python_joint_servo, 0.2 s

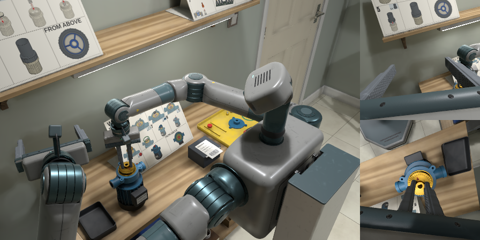R joints 91 -10 -85 78 -90 95 -63, 533 204 1019, -1 0 -100, 49 87 0, 21. L joints 14 75 61 129 -82 89 20, 411 480 1396, 92 -26 -28, -28 -96 -3, 128. Torso joints 722. Base. Camera -288 668 1939, 58 -54 -61, -68 -73 -1
right.servo_j([1.591, -0.175, -1.476, 1.359, -1.566, 1.663, -1.098])
right.gripper.move(0.021)
left.servo_j([0.246, 1.311, 1.063, 2.254, -1.426, 1.552, 0.348])
left.gripper.move(0.128)
torso.move(0.722)
base.move(0.000, 0.000, 0.000)

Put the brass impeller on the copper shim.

right.servo_j([1.584, -0.176, -1.483, 1.358, -1.573, 1.656, -1.097])
right.gripper.move(0.014)
